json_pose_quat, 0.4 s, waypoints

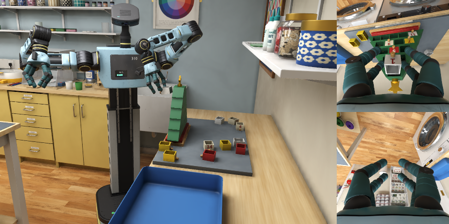R 424 -441 1180, 40 -12 -91, 30 95 0, 22, tips 18 -19 131, 19 20 131, -19 19 131, -19 -19 131. L 400 104 1130, 27 32 -91, -77 64 0, 48, tips 19 32 131, 19 -32 131, -19 -25 133, -19 26 133. Base. Camera 1660 -269 1417, -91 30 -30, 31 95 2
{"right": {"position": [0.424, -0.441, 1.180], "rotation": [0.212, 0.147, 0.966, -0.032], "gripper": 0.022, "thumb": [0.018, -0.019, 0.131], "index": [0.019, 0.020, 0.131], "middle": [-0.019, 0.019, 0.131], "ring": [-0.019, -0.019, 0.131]}, "left": {"position": [0.400, 0.104, 1.130], "rotation": [0.198, -0.415, 0.883, 0.091], "gripper": 0.048, "thumb": [0.019, 0.032, 0.131], "index": [0.019, -0.032, 0.131], "middle": [-0.019, -0.025, 0.133], "ring": [-0.019, 0.026, 0.133]}, "base": [0.000, 0.000, 0.000]}

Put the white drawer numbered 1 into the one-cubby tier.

{"right": {"rotation": [0.212, 0.147, 0.966, -0.033], "gripper": 0.023, "ring": [-0.019, -0.020, 0.131]}, "left": {"position": [0.406, 0.117, 1.130], "rotation": [0.200, -0.413, 0.884, 0.090], "middle": [-0.019, -0.012, 0.131], "ring": [-0.019, 0.012, 0.130]}}
